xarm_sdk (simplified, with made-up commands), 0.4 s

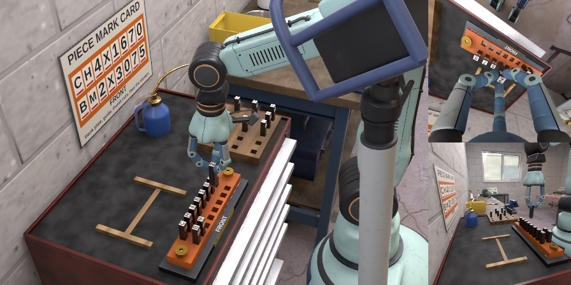R 302 72 176, 0 0 -100, -1 100 0, 10, tips 0 -11 146, 13 7 146, -12 7 146. Base. Camera -55 838 933, 32 -70 -64, -92 -40 -2
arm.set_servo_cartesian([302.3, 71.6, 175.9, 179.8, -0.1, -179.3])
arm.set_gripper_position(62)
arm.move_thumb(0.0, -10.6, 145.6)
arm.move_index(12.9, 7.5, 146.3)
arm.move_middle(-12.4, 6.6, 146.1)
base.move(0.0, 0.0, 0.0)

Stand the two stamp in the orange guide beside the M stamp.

arm.set_servo_cartesian([293.2, 137.3, 149.5, 178.6, -0.3, -179.3])
arm.set_gripper_position(0)
arm.move_thumb(0.0, -8.3, 144.8)
arm.move_index(3.1, 5.1, 142.2)
arm.move_middle(-2.4, 5.5, 142.1)
